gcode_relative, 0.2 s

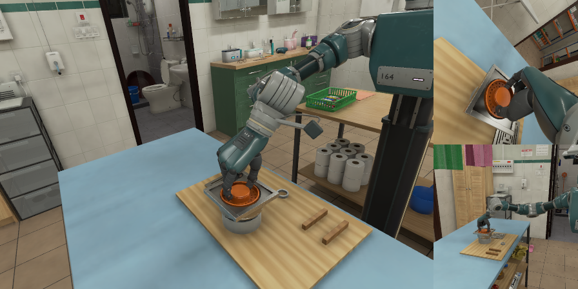R 659 -45 101, -1 -16 -99, 100 0 -1, 26, tips 15 19 125, 15 74 125, 6 46 63, -11 43 56, -22 41 51. Base. Camera 920 301 434, -47 -76 -45, -82 56 -9

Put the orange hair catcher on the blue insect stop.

G91 G1 X-0.7 Y0.0 Z-4.5 A0.0 B0.0 C0.0 S10.6
